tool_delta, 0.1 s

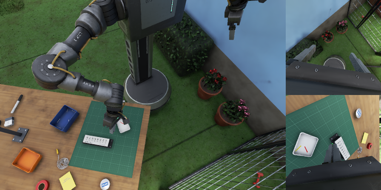R -187 786 187, -19 86 -47, -38 -50 -78, 2. L 437 499 622, 41 91 7, -37 24 -90, 110. Base. Camera 883, -2 89 45, 100 3 0

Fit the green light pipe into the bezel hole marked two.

R491516503499509538502 L500500500 B500500500
